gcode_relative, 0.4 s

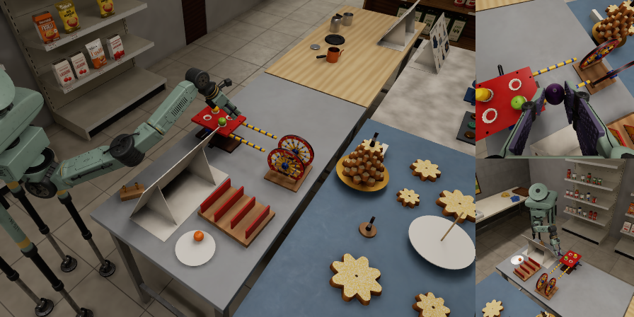R 869 415 269, 46 35 -81, 66 -75 5, 33. Base. Camera 1090 -729 1140, -12 70 -70, 99 17 0

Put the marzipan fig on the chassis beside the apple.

G91 G1 X-28.0 Y81.6 Z-35.3 A2.0 B0.7 C3.6 S31.6
